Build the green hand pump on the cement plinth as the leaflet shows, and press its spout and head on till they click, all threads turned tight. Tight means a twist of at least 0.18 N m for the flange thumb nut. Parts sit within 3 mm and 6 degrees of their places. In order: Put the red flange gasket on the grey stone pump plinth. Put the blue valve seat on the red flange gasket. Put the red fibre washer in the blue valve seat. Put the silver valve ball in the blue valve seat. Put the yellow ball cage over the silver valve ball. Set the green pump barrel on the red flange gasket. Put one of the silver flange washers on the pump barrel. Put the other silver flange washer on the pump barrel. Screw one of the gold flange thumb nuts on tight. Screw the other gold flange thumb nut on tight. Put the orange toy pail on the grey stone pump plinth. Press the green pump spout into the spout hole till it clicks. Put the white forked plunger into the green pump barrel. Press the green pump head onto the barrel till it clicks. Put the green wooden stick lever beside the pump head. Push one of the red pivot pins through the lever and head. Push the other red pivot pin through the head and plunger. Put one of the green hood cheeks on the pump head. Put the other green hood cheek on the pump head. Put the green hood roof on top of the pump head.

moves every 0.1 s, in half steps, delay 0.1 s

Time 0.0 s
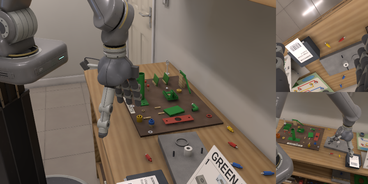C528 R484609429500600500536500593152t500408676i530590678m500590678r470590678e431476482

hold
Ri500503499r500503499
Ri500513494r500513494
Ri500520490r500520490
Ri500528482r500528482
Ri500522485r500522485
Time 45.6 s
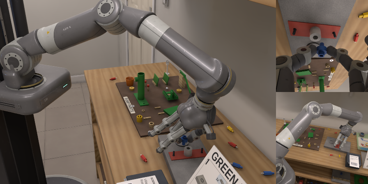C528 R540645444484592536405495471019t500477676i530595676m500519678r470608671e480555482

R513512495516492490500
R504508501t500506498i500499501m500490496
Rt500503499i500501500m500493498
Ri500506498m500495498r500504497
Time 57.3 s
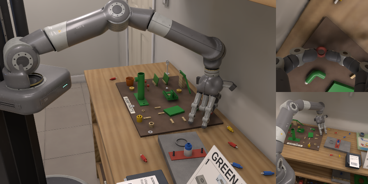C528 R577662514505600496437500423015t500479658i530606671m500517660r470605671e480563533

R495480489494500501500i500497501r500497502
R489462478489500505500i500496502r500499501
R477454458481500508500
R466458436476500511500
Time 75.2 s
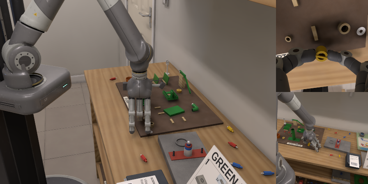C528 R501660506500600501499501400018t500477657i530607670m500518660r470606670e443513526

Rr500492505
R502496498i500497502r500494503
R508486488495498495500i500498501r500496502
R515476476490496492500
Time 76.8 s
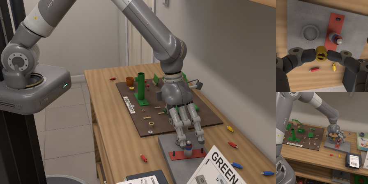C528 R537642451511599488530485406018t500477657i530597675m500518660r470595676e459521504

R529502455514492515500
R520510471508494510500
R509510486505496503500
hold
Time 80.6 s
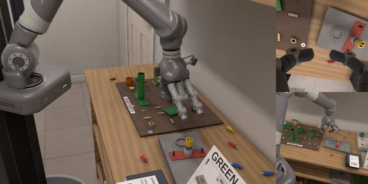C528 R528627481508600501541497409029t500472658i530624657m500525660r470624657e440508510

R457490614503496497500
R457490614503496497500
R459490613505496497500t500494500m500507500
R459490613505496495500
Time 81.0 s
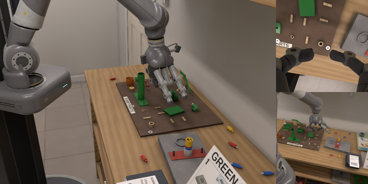C528 R519625506512599503544498410030t500472658i530624657m500525660r470624657e427502514

R459490611503496495500
R457488612503496497500
R460490607505496497500
R464494600505496495500
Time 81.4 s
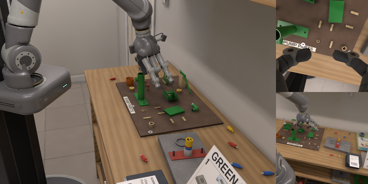C528 R510622531515599506546499411042t500467658i530624657m500532660r470624657e416499515

R470500586503496497500
R477508573503496497500
R483518555
R491524535
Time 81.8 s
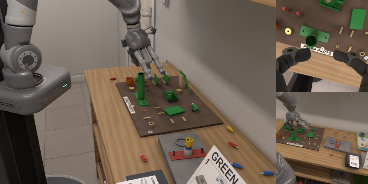C528 R503623549518598509549499413042t500466658i530624657m500532660r470624657e414499517

R498520519502500500500
hold
hold
hold
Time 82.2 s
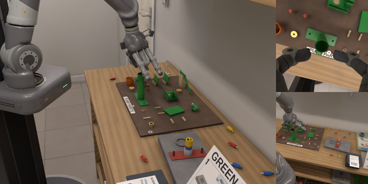C528 R503626552518598510548500413042t500466658i530624657m500532660r470624657e415500519

hold
R504518501
R506534501502498500500
R507542503
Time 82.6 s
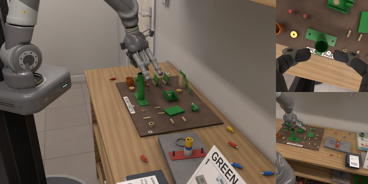C528 R503629552518598510549500413042t500466658i530624657m500532660r470624657e418501521

R507540503
R505532503
R502522502t500506500m500495500
R500510502t500507500
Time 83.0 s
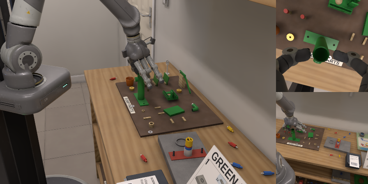C528 R505637553518598511549500413042t500466658i530624657m500532660r470624657e423503524

R500502500m500495500
Rt500504500m500495500
Rm500495500
Rt500498499m500499499
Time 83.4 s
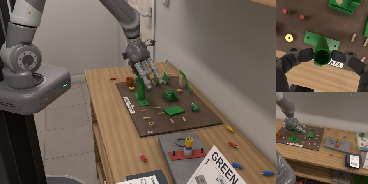C528 R505638553518598511549500413030t500473658i530624657m500526661r470624657e423503524

Rt500503497i500497502m500491495r500497503
Rt500509495i500494505m500483491r500493506
R500498500t500514493i500493506m500477488r500493506
R500492500i500492506m500479490r500492506
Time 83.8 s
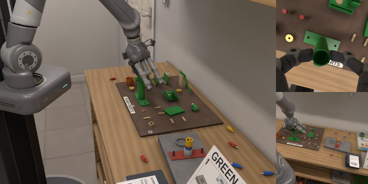C528 R505638553518598511549500413026t500473657i530620661m500523658r470619662e423503524

R500488500t500515494i500492506m500478490r500492506
R500484500i500492506r500492506
R500482500i500492505m500478489r500492505
R500488500i500492505r500492505
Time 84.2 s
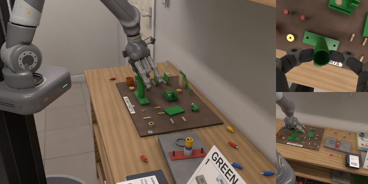C528 R505634553518598511549500413026t500474657i530610668m500523659r470610668e421502523

Ri500492505m500477488r500492505
Ri500492505r500492505
Ri500492504r500493504
R499496496500502500500
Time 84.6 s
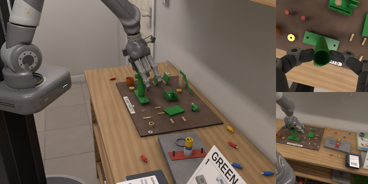C528 R505634553518598511549500413026t500474657i530601674m500523659r470601674e421502522

R496486482500510500500
R495474466498520502500i500496501r500498501
R499466447499536506500
R509464428500550508500
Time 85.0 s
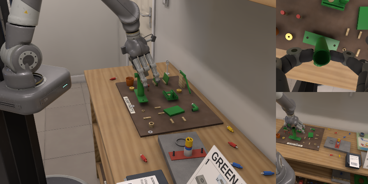C528 R504629546518598507535501406026t500474657i530595676m500523659r470598675e417500520

R519466408500556508500
R528470394499558506500
R539476387499558504500e517504502
R543482386497558505500
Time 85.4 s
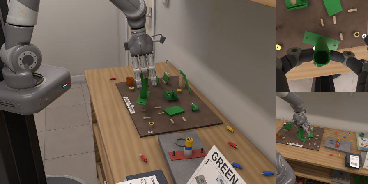C528 R510623524515599501491502400026t500474657i530594676m500523659r470598675e418500517

R543484388497558503500
R544484384496560501500
R544482382496560501500
R545484386494558499500
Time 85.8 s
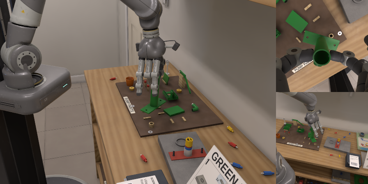C528 R520619498511599493448500415026t500474657i530594676m500523659r470598675e427503519

R545484388493558497500
R545484386495558497500
R545484386495554495500
R543486388493550495500
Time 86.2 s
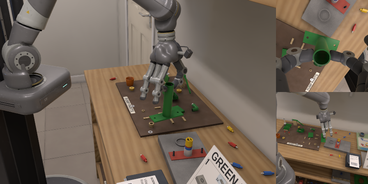C528 R530615473508599485416499445026t500474657i530594676m500523659r470598675e441510520

R539486395495536495500
R536486402497520497500
R531490416
R526498431
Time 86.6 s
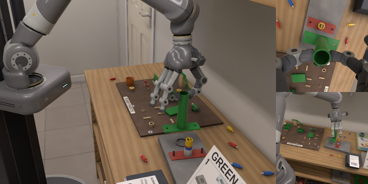C528 R538613452506598482408499462026t500474657i530594676m500523659r470598675e453517514

R520506451498500498500
R514510468
R505508485
hold
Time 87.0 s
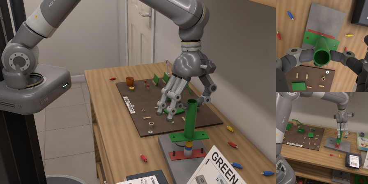C528 R542614444506598481408499462026t500474657i530594676m500523659r470598675e458521510

hold
R500498502
hold
hold
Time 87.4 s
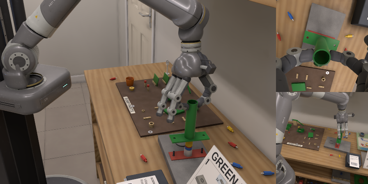C528 R542614444507598481408499462026t500474657i530594676m500523659r470598675e458521510

R502502500502500500500
R502508502504500499500
R502516500
R500522500
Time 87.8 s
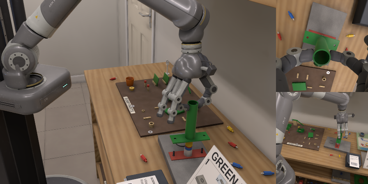C528 R542616444507598483408500462026t500474657i530594676m500523659r470598675e459521510

R500528500
R500534500
R500530498
R498520500
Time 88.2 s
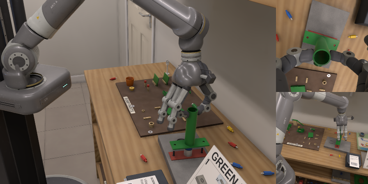C528 R542623444507598483408500462026t500474657i530594676m500523659r470598675e461523510

R498510500
hold
hold
hold
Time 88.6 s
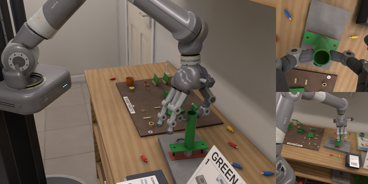C528 R542624444507598483408500462026t500474657i530594676m500523659r470598675e461524510

R500500500
R500502500
R500508500
R500512500
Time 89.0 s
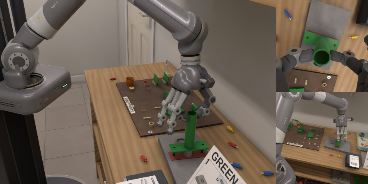C528 R542625444507598483408500462026t500474657i530594676m500523659r470598675e461524510

R500514500
R498518500
R498524500500500502500
R498530500
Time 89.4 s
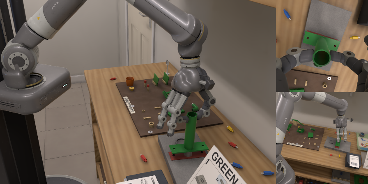C528 R542626444507598482408500462026t500474656i530594676m500523658r470598675e462525510

R498534500
R500524500
R498516500
hold
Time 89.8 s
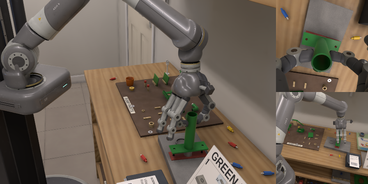C528 R542630444507598483408499462026t500474656i530594676m500523658r470598675e463526510

hold
R498498500
R498488500
R500488500
hold
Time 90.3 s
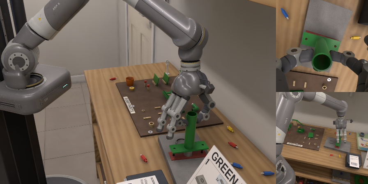C528 R542629444506598483408499462026t500474657i530594676m500523659r470598675e462525510

hold
hold
R498500498498504500500
R498502498498506500500
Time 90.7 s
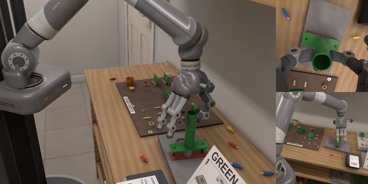C528 R542628444506598482407499463026t500474657i530594676m500523659r470598675e462525510

R500508500498504500500
R500514500
R498516500
R498518500
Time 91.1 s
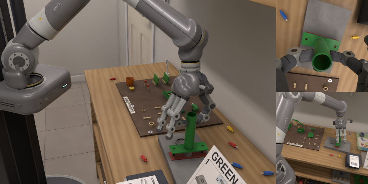C528 R542630444506598481407499464026t500474657i530594676m500523659r470598675e463526511

R500526502
R500532502
R499534504
R498526502
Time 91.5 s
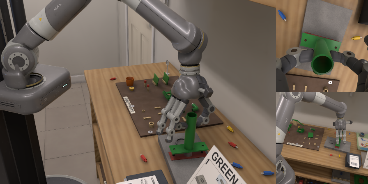C528 R542633444506598481407499464026t500474656i530594676m500523658r470598675e464527511

R498518502
R500514502
hold
hold
R500498502
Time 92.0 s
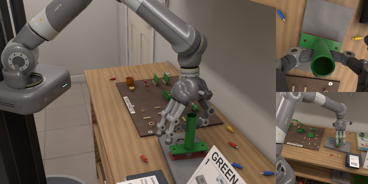C528 R542634444506598481407499464026t500474656i530594676m500523658r470598675e465528511

R500488502
R500488500
hold
hold
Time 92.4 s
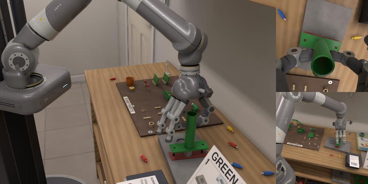C528 R542632444506598481407499464026t500474657i530594676m500523659r470598675e464527511

hold
R501500504496502501500
R499502506494502499500
R499508506496502499500
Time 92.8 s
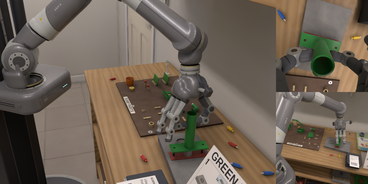C528 R542633445505598479406498465026t500474657i530594676m500523659r470598675e464527513

R498514502
R500518498
R500520500
R498528500
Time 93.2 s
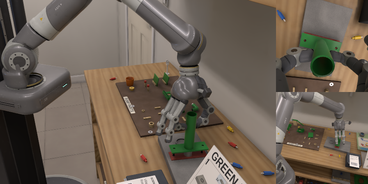C528 R542634445506597478406498466026t500474656i530594676m500523658r470598675e465528513

R498534498
R498534498
R498530498
R498524498
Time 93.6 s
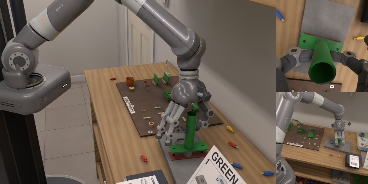C528 R542640445505597478406498466026t500474657i530594676m500523659r470598675e466530513

hold
hold
hold
R500504500
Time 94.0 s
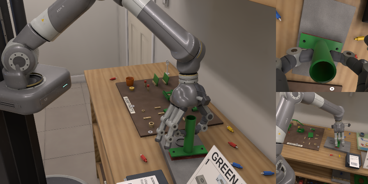C528 R542640445506597478406498466026t500474657i530594676m500523659r470598675e466530513

R500506500
R500508500
R500508500
R500508500
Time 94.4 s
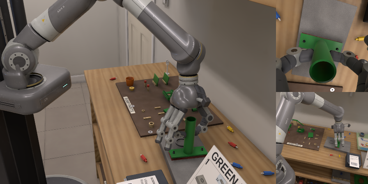C528 R542642445506597478406498466026t500474657i530594676m500523659r470598675e467531513

R500508500
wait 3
Rt500511496m500482492r500499500
Rt500504499m500493498
Rt500499500m500500501r500501500
Rt500498500m500502500r500501500
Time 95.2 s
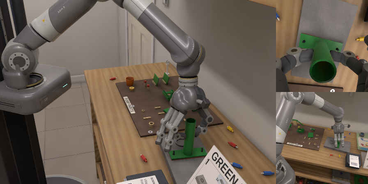C528 R542643445506597478406498466028t500472657i530594676m500524660r470598675e467531513

Rt500497499m500503499
Rt500496500m500503500
Rt500493501i500514493m500506500r500513492
Rt500495501i500517491r500519488
Rt500497501i500521488m500504501r500520487
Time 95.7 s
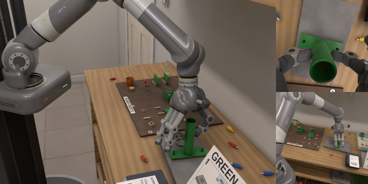C528 R542643445506597478406498466038t500468658i530600673m500529659r470604672e467531513

Ri500515490r500514490
R500496500i500512491r500509492
R499478504i500509493
R498456511r500504496
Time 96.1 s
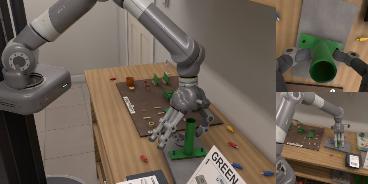C528 R542642445506597478406498466042t500466658i530619661m500531660r470621661e466530513

R495440513i500504497
R495436515r500505496
R492446520r500505496
R485462526502498502500t500506500m500496500
